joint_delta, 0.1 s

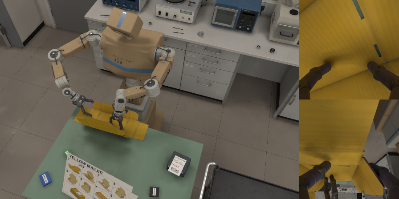R joints 76 48 -95 92 -44 22 -44, 398 -163 882, -2 70 -71, -100 -2 1, 66, tips 0 -41 146, 0 41 147. L joints 90 2 -103 72 -65 -7 42, 476 50 879, 23 -13 -96, 46 89 -1, 65, tips 0 41 146, 0 -41 147. Torso joints 517. Base. Camera 1348 584 2506, -58 -19 -79, -32 95 1

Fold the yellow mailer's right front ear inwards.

R530460499450472513504501t500500500i500500500 L493493492493503497495508t500500500i500492502
